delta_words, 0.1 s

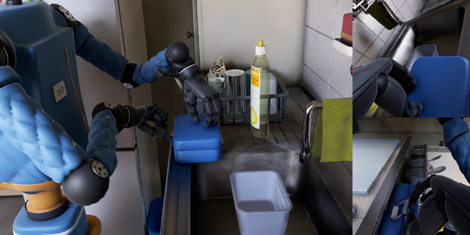R -59 466 1035, 82 58 -2, 15 -18 97, 4, tips 18 30 106, 25 57 107, 6 45 64, -14 43 56. L 50 437 1034, 0 100 0, -72 0 69, 32, tips 17 -23 123, 26 -69 124, 6 -72 124, -15 -75 121. Camera 526, -3 38 93, 100 7 0

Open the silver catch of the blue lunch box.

R left 9 down 10 tipleft 5 close 4t501507498i500494498m500500500r500500500 L left 2 down 18 away 2 tipaway 0 open 6t500503501i500495501m500497501r500500500
